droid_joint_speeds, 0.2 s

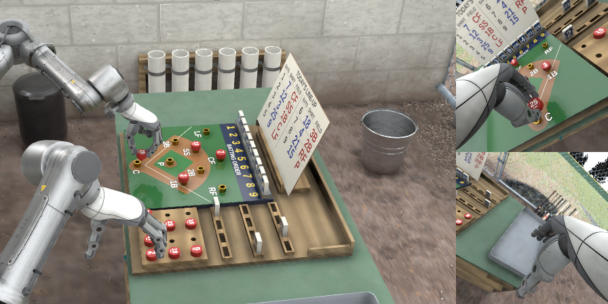R joints 82 88 -35 111 -88 97 -135, 493 -300 1191, 0 0 -100, 100 0 0, 104, tips 9 -10 133, 25 112 135, 7 113 135, -11 113 131. L joints 66 89 -64 131 67 -67 65, 570 339 952, -11 -1 -99, -99 0 11, 22, tips 15 -31 134, 25 -69 136, 7 -68 135, -11 -47 60. Torso joints 621. Base. Camera 474 -1216 2039, 18 80 -57, 98 -18 5

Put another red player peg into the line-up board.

[0.00, 0.00, 0.00, 0.00, 0.00, 0.00, 0.00, 0.00, 0.000, 0.000, 0.000, 0.000, 0.000, 0.000, 0.000, 0.000, 0.000, 0.000, 0.000, 0.000, -0.13, 0.26, 0.02, -0.02, 0.14, 0.20, -0.25, 0.93, -0.005, 0.002, 0.001, 0.000, 0.000, 0.000, 0.000, 0.000, 0.000, 0.000, 0.000, 0.000, 0.000, 0.000, 0.000, 0.00]
